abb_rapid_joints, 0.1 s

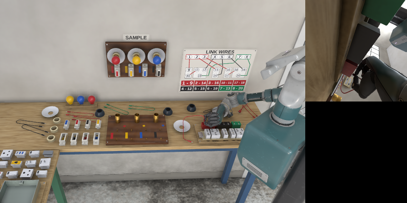R joints 45 64 -77 85 -20 65 -17, 469 -167 909, 57 78 -28, -81 58 -2, 0, tips 17 37 106, 19 54 109, 7 45 63, -10 43 56, -22 41 51. Torso joints 753. Base. Camera -174 768 1916, 59 -51 -63, -63 -77 3
MoveAbsJ [45.3,64.3,-76.8,85.0,-20.1,65.4,-16.7], vmax, fine, tool0;
g_MoveTo 0.0;
Set_thumb [16.8,36.6,106.2];
Set_index [18.8,54.0,108.8];
Set_middle [6.6,44.6,62.8];
Set_ring [-10.0,43.1,56.2];
Set_little [-22.3,41.4,51.0];
Set_torso [753.1];
Set_base [0.0,0.0,0.0];

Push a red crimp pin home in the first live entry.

MoveAbsJ [53.6,65.5,-81.4,89.8,-30.2,62.0,2.2], vmax, fine, tool0;
g_MoveTo 1.5;
Set_thumb [16.8,33.6,106.2];
Set_index [18.8,56.9,108.8];
Set_middle [6.6,44.6,63.2];
Set_ring [-10.1,43.3,56.0];
Set_little [-21.5,41.5,51.3];
Set_base [0.1,0.0,0.0];
